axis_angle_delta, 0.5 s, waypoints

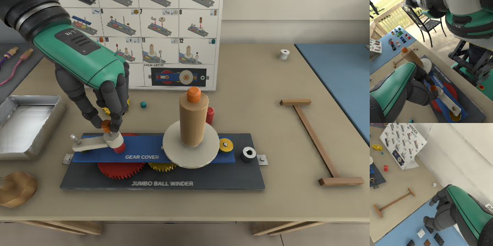R 417 -456 305, -4 9 -99, 90 43 0, 17, tips 14 24 125, 15 69 126, 6 44 74, -10 40 66, -21 39 59. L 389 126 132, -20 5 -98, 26 97 0, 6, tips 15 -32 125, 16 -60 126, 6 -45 65, -10 -41 58, -22 -40 53. Base. Head 0 34. Camera 219 0 354, 61 0 -79, 0 -100 0

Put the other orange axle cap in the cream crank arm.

right position: 0.0 0.0 0.0; gripper: 1.7; thumb: 0.0 -0.1 0.0; index: -0.1 -0.1 0.0; middle: 0.0 0.0 0.0; ring: 0.0 0.0 0.0; little: 0.0 0.0 0.0
left position: 0.0 0.1 -0.9; gripper: 0.0; thumb: 0.2 -0.8 -0.3; index: 0.1 0.7 -0.2; middle: 0.0 0.0 0.0; ring: -0.1 -0.1 -0.1; little: 0.0 -0.1 -0.1
base: 0.0 0.0 0.0
